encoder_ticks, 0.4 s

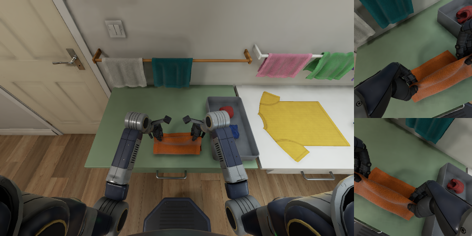R joints -10 10 -2 95 6 -84 17, 440 -84 905, -30 21 -93, 95 2 -30, 1, tips 16 39 124, 22 55 126, 4 55 125, -12 59 120, -28 51 109. L joints -11 10 -2 96 5 -84 20, 437 84 905, -29 -22 -93, -95 -2 31, 0, tips 15 -39 123, 22 -54 125, 4 -55 124, -12 -58 120, -27 -52 108. Torso joints 708. Base. Head 0 55. Camera 105 0 1559, 57 0 -82, 0 -100 0
1931,2167,2025,3130,2118,1092,2247,1,16,39,124,22,55,126,4,55,125,-12,59,120,-28,51,109,1927,2159,2022,3139,2106,1091,2279,0,15,-39,123,22,-54,125,4,-55,124,-12,-58,120,-27,-52,108,708,0,0,2048,2048,2674

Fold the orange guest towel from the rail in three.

1934,2222,2029,3043,2128,1090,2242,0,18,60,116,20,42,120,4,50,123,-12,58,120,-28,51,109,1936,2209,2029,3057,2118,1090,2265,0,17,-59,115,21,-43,120,4,-51,122,-12,-57,120,-27,-52,108,708,0,0,2048,2048,2674
